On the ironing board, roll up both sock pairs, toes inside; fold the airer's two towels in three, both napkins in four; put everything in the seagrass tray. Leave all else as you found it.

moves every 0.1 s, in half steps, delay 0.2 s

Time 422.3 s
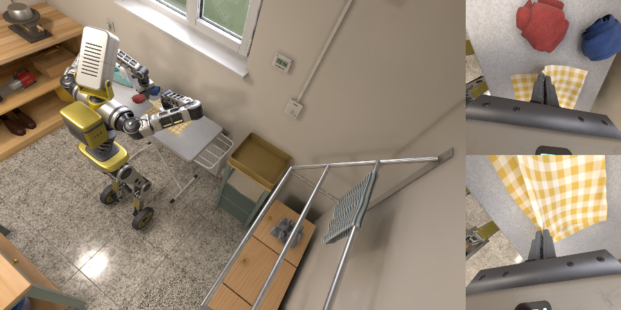C554 R455814527504600504571494570003e494731474 L411814571504600504571495571003e344732583

R509428506502494499500 L497428495502494499500
R507428503502494499500 L494428492503494498500
R503428500502494496500 L493428490503494498500
R499428498502494496500 L491428487503494498500
R497428495503492498500 L489428484503492498500
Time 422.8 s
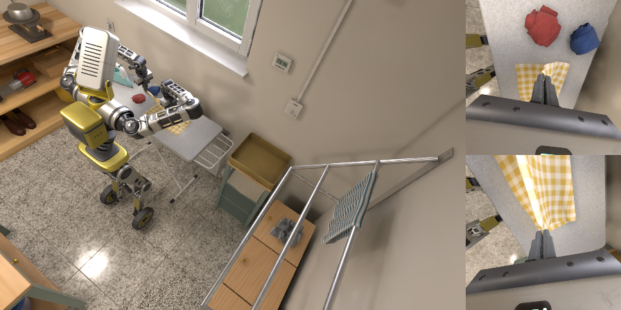C554 R457794529506600507566491574003e493722468 L411794570506600507566491574003e339722580

R497426492503492498500e491470477 L487426482503492498500
R494426492503494498500e488468476 L486426480503494498500
R493426493503494498500 L485426481503494498500
R491426491505494497500 L485426481503494498500
R492426489504496495500 L485424481505496497500
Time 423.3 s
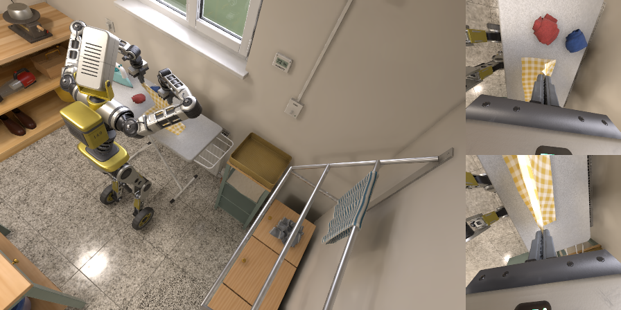C554 R456775527508599510561487578003e491715462 L407775566508599511562487578003e333713576

R491426487504496495500 L485426481505496497500
R489428488505496497500 L485428481505496497500
R490430490505496497500e485472481 L486430480505496497500e482468474
R491432487505496497500 L486432480505496497500
R490436485505498497500 L485436481505496497500
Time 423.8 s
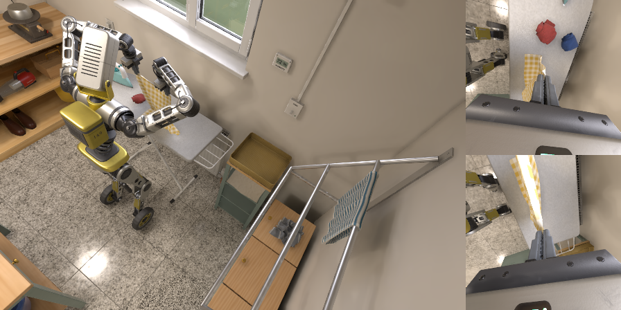C554 R454755524511598515557481580002e488709457 L403755561511598515558481580003e328705570

R488440486503498498500 L486440483503498498500
R488444486503498498500 L489444484503498498500
R489448484 L487448482
R487454482502500499500 L487452482502500499500
R489458484e483480490 L489458484
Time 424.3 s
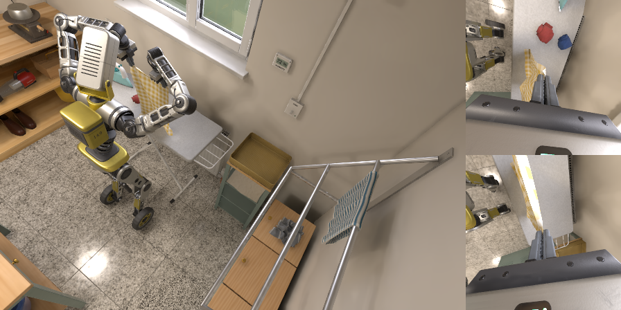C554 R451739520513597519555477580002e485703453 L400739556513597519555477580003e324699564

R493474490 L493474490502500499500
hold
hold
hold
hold
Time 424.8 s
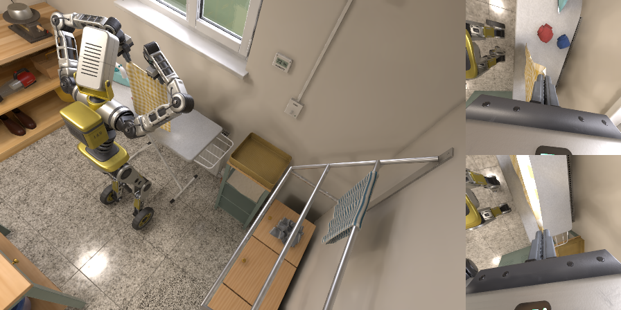C554 R449731518513597520555476580002e482700451 L398731553514597520555476580003e323696561

R500500500502500499500
hold
hold
hold
hold
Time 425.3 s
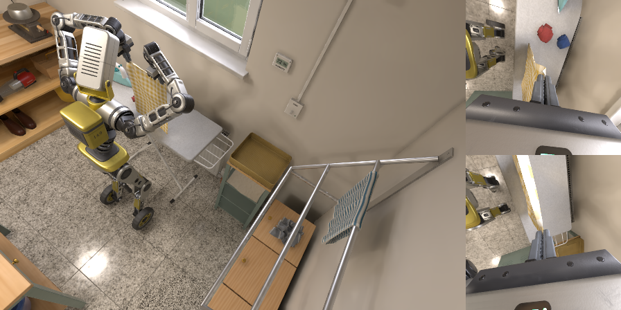C554 R449732518514597520555476580002e482700451 L398731553514597520555476580003e323696561

hold
hold
R518522526 L519522528
R537542552 L538542554
R546552566 L546552566
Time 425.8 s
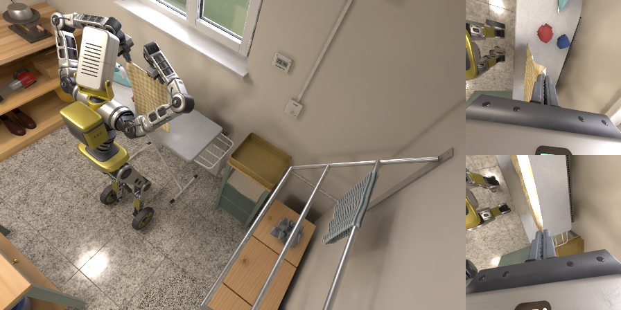C554 R449732518514597520555475580002e482700451 L398732553514597520555475580003e323696561

R545548564502500499500 L544548562502500499500
R544548562503500498500 L544548562503500498500
R546554566503500498500e508518536 L547554567503500498500
R544558562503500498500 L544558562503500498500
R537556552503500498500 L537556552
